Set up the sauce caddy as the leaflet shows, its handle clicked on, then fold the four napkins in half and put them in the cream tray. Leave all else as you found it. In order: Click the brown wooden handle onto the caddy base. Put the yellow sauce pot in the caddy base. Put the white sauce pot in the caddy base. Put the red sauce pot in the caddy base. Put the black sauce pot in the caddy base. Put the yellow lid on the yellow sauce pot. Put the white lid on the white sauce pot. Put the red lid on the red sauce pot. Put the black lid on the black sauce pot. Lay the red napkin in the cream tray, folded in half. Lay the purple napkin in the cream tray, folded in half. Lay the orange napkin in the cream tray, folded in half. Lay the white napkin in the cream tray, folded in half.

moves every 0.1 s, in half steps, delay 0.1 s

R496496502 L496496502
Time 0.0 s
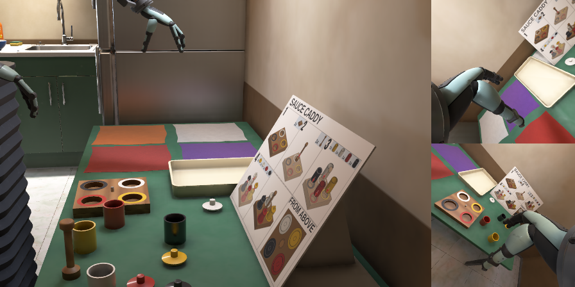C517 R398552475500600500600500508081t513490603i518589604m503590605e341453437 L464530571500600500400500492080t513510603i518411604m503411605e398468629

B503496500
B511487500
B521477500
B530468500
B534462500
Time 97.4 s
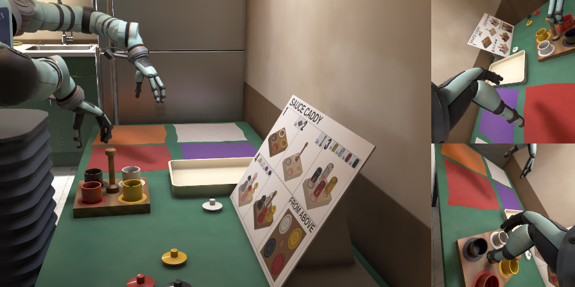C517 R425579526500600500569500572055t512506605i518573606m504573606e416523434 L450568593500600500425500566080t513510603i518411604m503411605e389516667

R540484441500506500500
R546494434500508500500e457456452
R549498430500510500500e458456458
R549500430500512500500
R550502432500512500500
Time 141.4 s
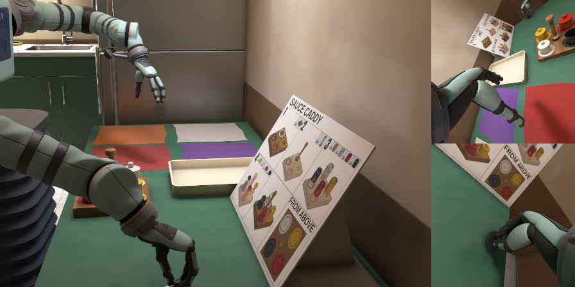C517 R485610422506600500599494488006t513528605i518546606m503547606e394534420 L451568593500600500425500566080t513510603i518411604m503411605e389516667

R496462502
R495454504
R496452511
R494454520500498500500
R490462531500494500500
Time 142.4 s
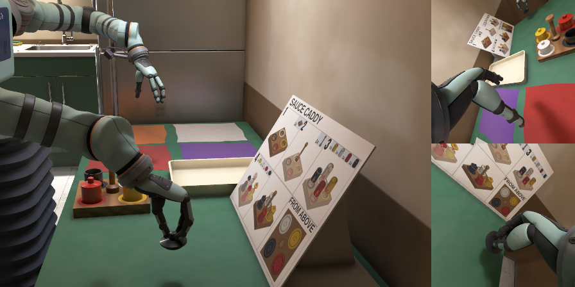C517 R482595440506600500600494496006t513528605i518546606m503547607e390526416 L450568593500600500425500566080t513510603i518411604m503411605e389516667

R482492564500490500500
R484490565502490499500
R484490565501490502500
R484490565501490502500
R484490565500490500500t500507498
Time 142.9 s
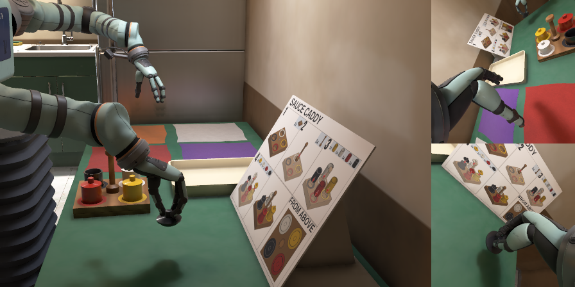C517 R478593456506600500600494505006t513528605i518546606m503547607e392529417 L450568593500600500425500566080t513510603i518411604m503411605e389516667

R483490566500492500500
R482490564500492500500
R484490563502490499500
R484490563502490499500e520510515
R484490563500490500500
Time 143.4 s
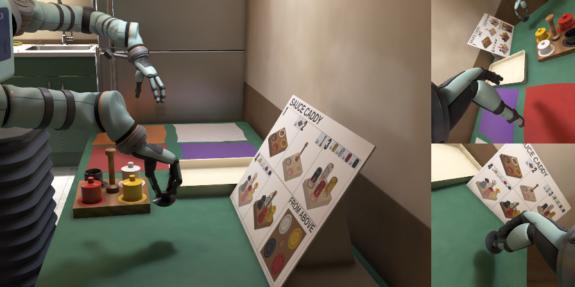C517 R474591474506600501599494513006t513528605i518546606m503547607e396532421 L450568593500600500425500566080t513510603i518411604m503411605e389516667

R484492565500490500500
R484490565501490502500
R484490563501490502500
R482490564500490500500
R484490563500490500500
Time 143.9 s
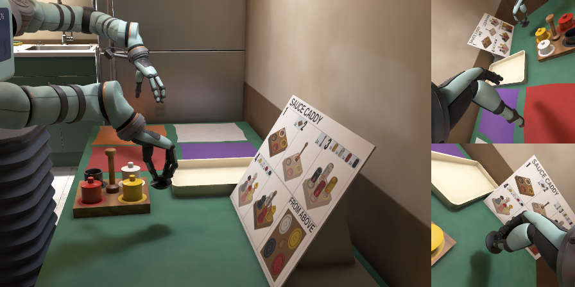C517 R470589493506600501597494524006t513528605i518546606m503547607e402537427 L450568593500600500425500566080t513510603i518411604m503411605e389516667

R484490563502492499500
R484490563502492499500
R484490563500490500500
R481492562500488500500
R478492561500488500500
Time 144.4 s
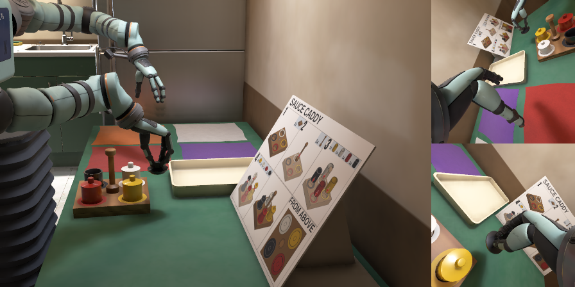C517 R466588509506600502595494531006t513528605i518546606m503547607e408542435 L450568593500600500425500566080t513510603i518411604m503411605e389516667

R474492557500488500500
R468492553500488500500
R462494551500486500500e515506526
R459496548502482499500
R455496546502482499500
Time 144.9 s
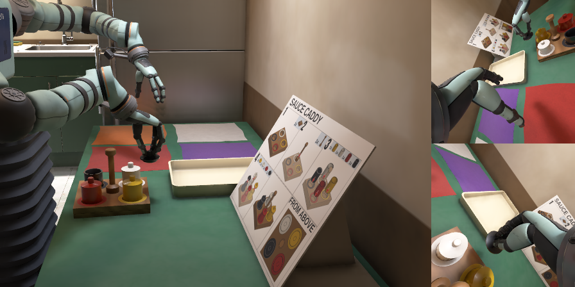C517 R458586525506600502590494543006t513528605i518546606m503547607e412546443 L450568593500600500425500566080t513510603i518411604m503411605e389516667

R452496543500482500500
R449496538501480502500
R449498529501482502500
R447498519500486500500
R447496505500488500500
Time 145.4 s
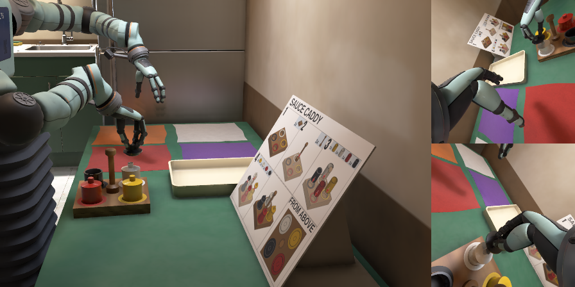C517 R443586536505600504580494559006t513528605i518546606m503547607e413549446 L450568593500600500425500566080t513510603i518411604m503411605e389516667

R446498493501492502500
R444500480501496502500
R445500473500498500500
R446500466
R454506469m500495498
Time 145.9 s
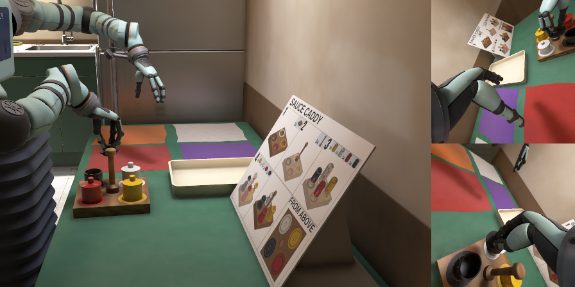C517 R430587532505600504578493562006t513528605i518546606m503547607e406551440 L450568593500600500425500566080t513510603i518411604m503411605e389516667

R467516478t500508498
R481522487t500507498e485502487
R490524494i499497499m501496498e490504494
R496522497
R497518499
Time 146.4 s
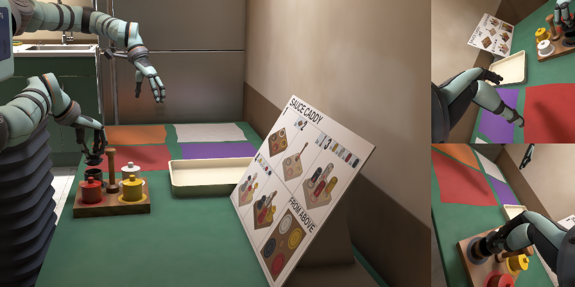C517 R424592527505600504578494562006t513528605i518546606m503547607e400553436 L450568593500600500425500566080t513510603i518411604m503411605e389516667

R497510499
hold
hold
hold
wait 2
R499498498
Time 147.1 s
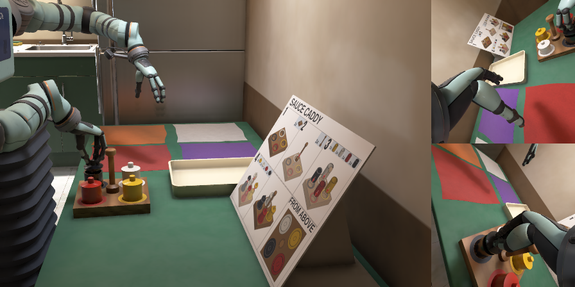C517 R424595527505600504578494562006t513528605i518546606m503547606e400554436 L450568593500600500425500566080t513510603i518411604m503411605e389516667

hold
R497498499
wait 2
R498498501498500501500
hold
R497498499498500501500
R496500500498500501500
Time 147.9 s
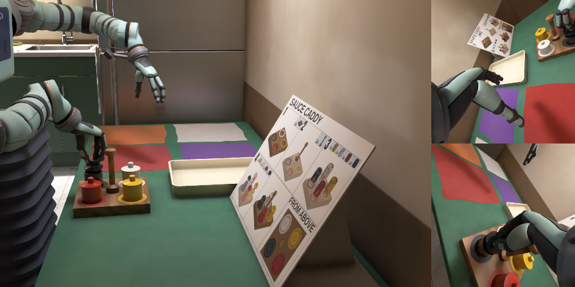C517 R424595527504600503578495562006t513528605i518546606m503547606e400554437 L450568593500600500425500566080t513510603i518411604m503411605e389516667

R496502502
R498504501
R499504498
R499504498
R497506499
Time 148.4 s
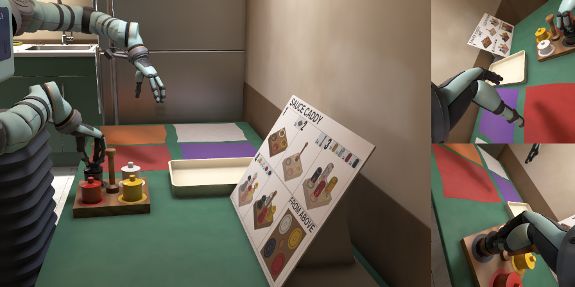C517 R424597528504600503578496562006t513528605i518546606m503547606e400554437 L450568593500600500425500566080t513510603i518411604m503411605e389516667

R497506499
hold
hold
Rt499505498i500498499m500497498 L494500505500504500500t500498501i500502501m500503500
Rt500502500i500499500m500499500 L488502512500506500500t500492501i500508501m500508500
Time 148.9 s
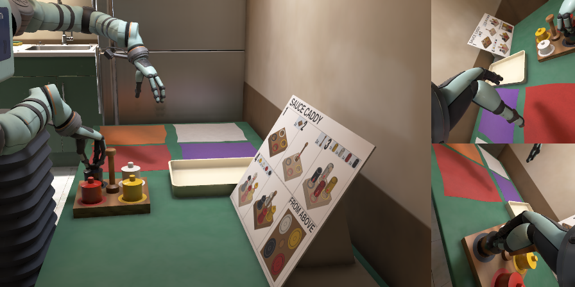C517 R423598527504600503578496562006t513528605i518546606m503547606e399555437 L450568594500600500426500567080t513510603i518411604m503411605e388516668

R497496499t500499500i500501500m500501500 L485504516500508500500t500489501i500511501m500512500
Rt500499500i500501500m500501500 L484506517499510498500t500488500i500512500m500512500
Rt500498500i500502500m500502500 L482506518499508498500t500488500i500511500m500512500
R500496500t500498500i500503500m500503500 L482506518500508500500t500488500i500511500m500512500
R500488500t500495500i500507500m500507500 L484506517500510500500t500490500i500506500m500504500
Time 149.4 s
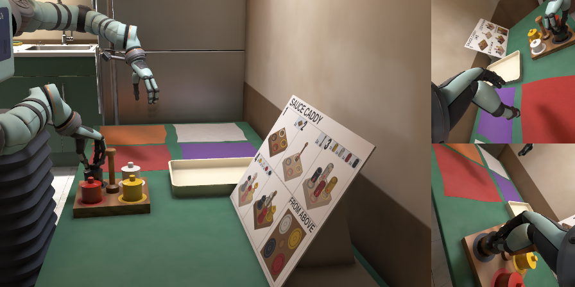C517 R423597528504600503578496562011t513525605i518548606m503549607e399555437 L446571599501600499432501573052t513493604i518429606m504428605e383514671

R497478499t500491499i500512499m500511499 L484506517500510500500t500498500i500501500m500501500
R496466502498498501500t500487499i500515499m500514499 L484506517500510500500t500499500i500501500m500501500
R497458508500496500500t500489499i500514499m500512499 L484506517500510500500t501486498i500510499m500507499
R494460525500490500500t500494500i500509500 L482506518500508500500t500499500i500502500m500502500
R489466541498484501500 L482506518500508500500t500494500i500504500m500503500
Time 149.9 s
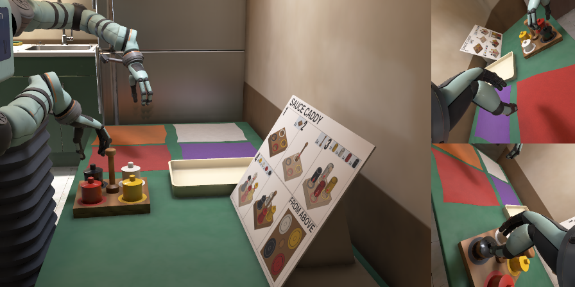C517 R423589530503600502575496566040t513512604i518566605m503565605e404553439 L442573604501600499439502579034t513482604i518437605m504434605e377513673

R486472560498476501500 L484506517500510500500t499506500i500497500m500499500
R483480572499472503500 L484506518500510500500i500498500
R481482576499470503500e548494568 L484506518500510500500t500504500
R480482574498470501500 L484504517500508500500
R479484572499470503500 L482506518500508500500
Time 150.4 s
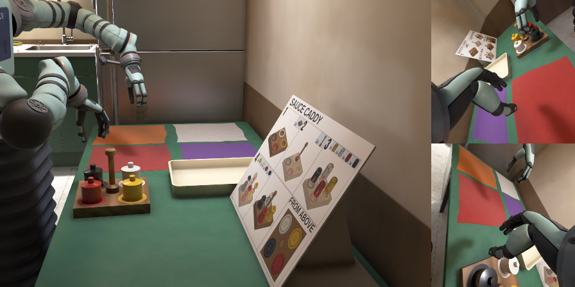C517 R419584550502600500556499583042t513512605i518567605m503566605e417552457 L438575609502600499446502584042t513488604i518434605m504433605e372511675

R476486571501470502500 L482506518500510500500
R474488570500470500500 L483504515500510500500
R471488569501470502500 L483504515500510500500
R468490568503470501500 L484506517501508502500
R466492567503470501500 L485506516500508500500
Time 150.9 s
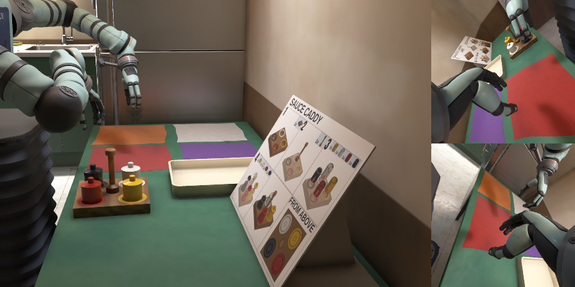C517 R412581570500600500530500596042t513512605i518567605m503566605e424550477 L434578614501600498454502589042t513488604i518433605m504433605e368510676

R463492566503470501500 L485504514500508500500
R463492566502470499500 L485502511500508500500
R462492565502470499500 L491502504
R462492565503470501500
R464492564503470501500 L499496498
